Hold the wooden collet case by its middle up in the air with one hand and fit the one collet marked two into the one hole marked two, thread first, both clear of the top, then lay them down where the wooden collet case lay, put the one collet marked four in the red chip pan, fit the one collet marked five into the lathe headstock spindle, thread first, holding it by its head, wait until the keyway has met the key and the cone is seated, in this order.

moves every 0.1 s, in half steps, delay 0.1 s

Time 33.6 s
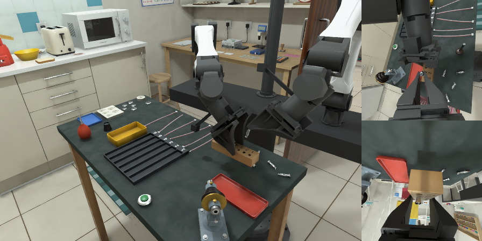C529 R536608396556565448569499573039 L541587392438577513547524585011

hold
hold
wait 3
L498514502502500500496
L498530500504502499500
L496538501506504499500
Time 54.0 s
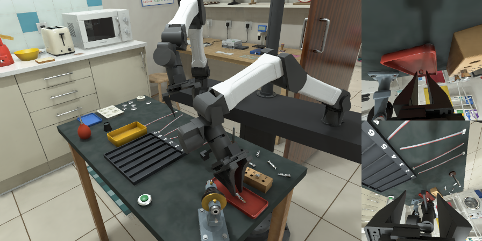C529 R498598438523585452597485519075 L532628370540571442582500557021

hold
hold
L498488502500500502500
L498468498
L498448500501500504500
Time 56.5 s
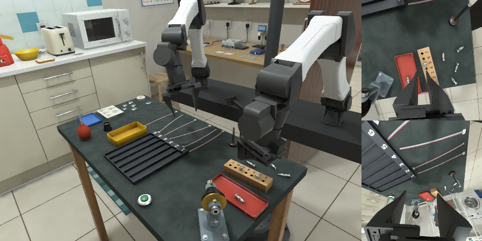C529 R498598438523585452597485519075 L536607387482596523577499564021

L504526509514498509500
L501528506
L500526502504500501500
L502522502
hold
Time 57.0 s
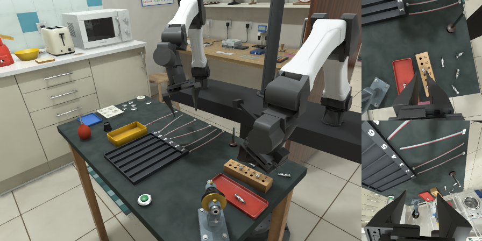C529 R498598438523585452597485519075 L537611389476593530577499564021

hold
L502512502
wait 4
L499518506
L498526511
L498536513504500499500
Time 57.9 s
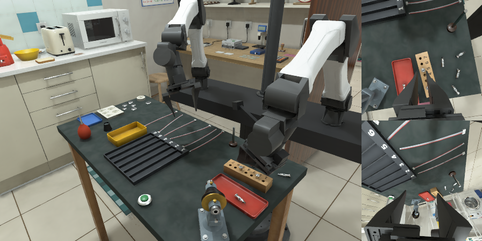C529 R498598438523585452597485519075 L536613389476593530577499564021

L497540515
L497538515
L500534512
L500528508
L500522508
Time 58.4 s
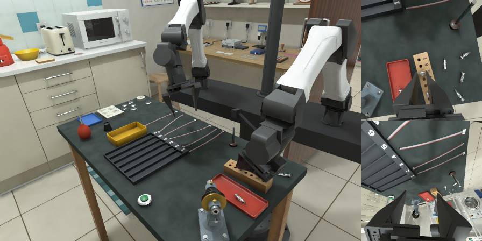C529 R498598438523585452597485519075 L536620390476592530577499564021

L500516508
L500512508
hold
L499510506504500499496
hold
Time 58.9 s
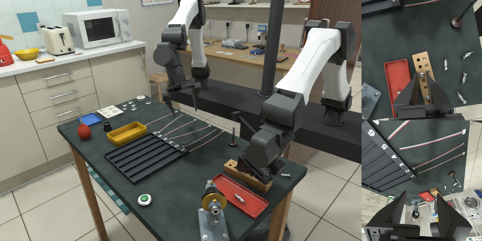C529 R498598438523585452597485519075 L536621391476592530577499564021

L497510507502500500496
L497508507
L499508506504500499497
hold
L499506506502500500497
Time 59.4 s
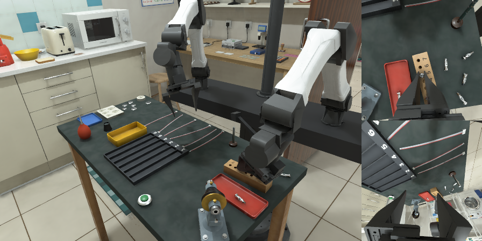C529 R498598438523585452597485519075 L536621391476592530577499564011

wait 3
L498496500
L497484496500500502500
L497472495498500502500
L498464492
L498446492
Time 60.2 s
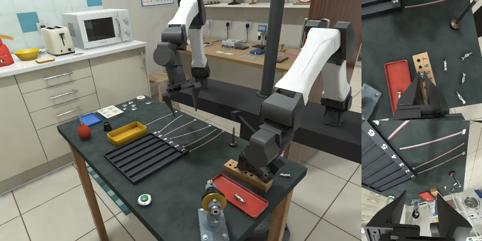C529 R498598438523585452597485519075 L537619390477592531577497564011

L498434492495500505500
L495432493491498506500
L490442492485494507500
L486458489477490509500
L482474491472488512500
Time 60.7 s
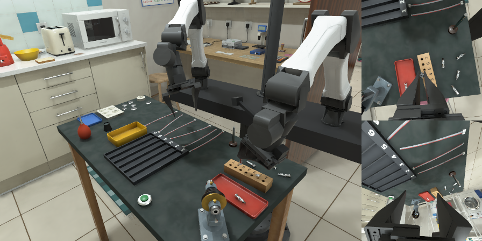C529 R498598438523585452597485519075 L535608389472593522574506567011

L479486496468488512500
L477492496466486513500
L476494492464484513500
L478494490464484515500
L477492488464484515500
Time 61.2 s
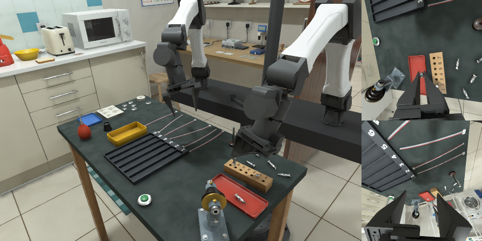C529 R498598438523585452597485519075 L529607387462592492564532569011

L477490488462484516500
L476490491462484516500
L476490491464486515500
L478490490464486515500
L478490490465484517500
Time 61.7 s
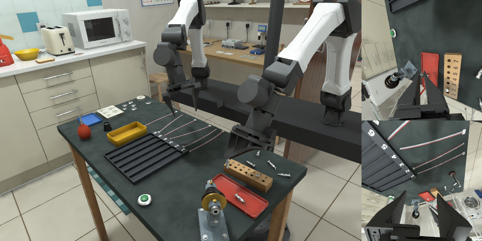C529 R498598438523585452597485519075 L524607384455580460550560563011

L480496492464484515500
L480502492466484513500
L480502492464486513500
L478504492463486511500
L482508493465486511500
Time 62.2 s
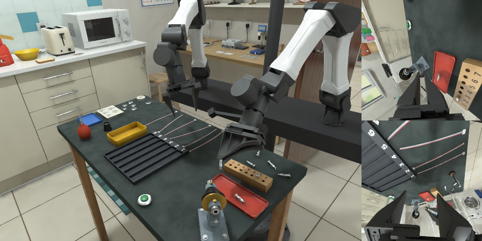C529 R498598438523585452597485519075 L518606382453558433534582546011

L484508493465486511500
L484508493465484511500
L480504492463484511500
L478498492463486511500
L478494492464486513500
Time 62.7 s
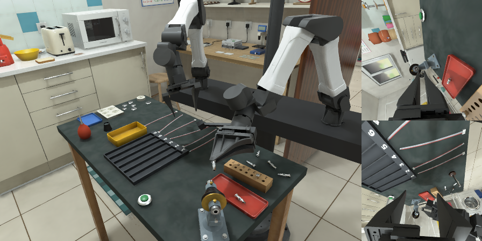C529 R498598438523585452597485519075 L514605379458529414520595523011

L480496490468486512500
L481496485472488512500
L485500476478490511500
L490504469485494507500
L495508473
